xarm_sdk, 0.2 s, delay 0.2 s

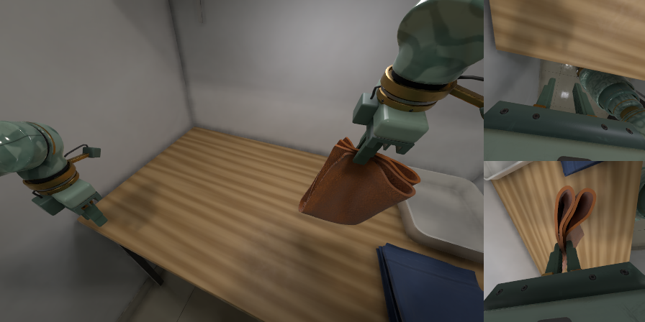R 441 -226 1108, 23 -9 -97, -89 39 -24, 9. L 414 352 939, 0 -1 -100, -41 -91 1, 35. Base. Head 0 40. Camera 182 0 1311, 76 0 -65, 0 -100 0
right.set_servo_cartesian([440.8, -225.8, 1107.7, -165.9, 0.5, -113.7])
right.set_gripper_position(72)
left.set_servo_cartesian([414.1, 352.2, 938.6, 179.5, -0.2, -23.9])
left.set_gripper_position(269)
base.move(0.0, 0.0, 0.0)
head.move(0.0, 40.2)

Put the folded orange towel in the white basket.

right.set_servo_cartesian([405.3, -245.1, 1108.0, -165.6, 0.4, -117.3])
right.set_gripper_position(37)
left.set_servo_cartesian([413.5, 352.5, 938.9, 179.5, -0.3, -23.9])
base.move(19.6, -7.1, 3.4)
head.move(-0.2, 40.2)
